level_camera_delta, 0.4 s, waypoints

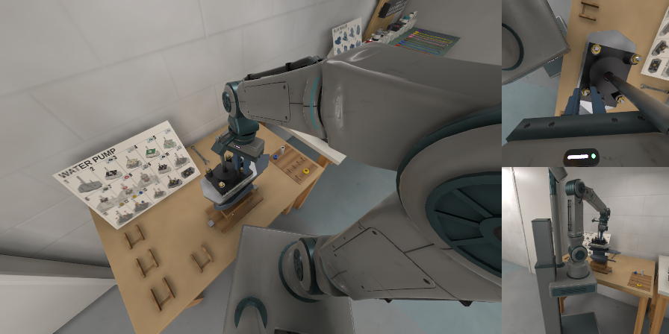R -28 428 299, -5 99 -10, -87 0 49, 19. Base. Head 9 55. Camera 739, 0 82 58, 100 0 0

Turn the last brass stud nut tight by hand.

R500501500500535500489 B500500500
